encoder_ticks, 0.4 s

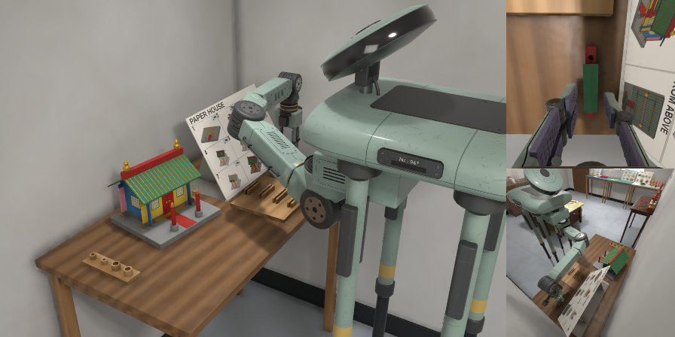R joints 12 108 97 73 71 90 3, 623 -462 84, 0 1 -100, 100 5 0, 34. Torso joints 578. Base. Camera -272 1043 893, 51 -73 -45, -82 -57 -1
2189,3277,3148,2878,2853,3067,2079,34,578,0,0,2048

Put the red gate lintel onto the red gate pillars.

2186,3268,3154,2890,2863,3052,2072,34,578,0,0,2048
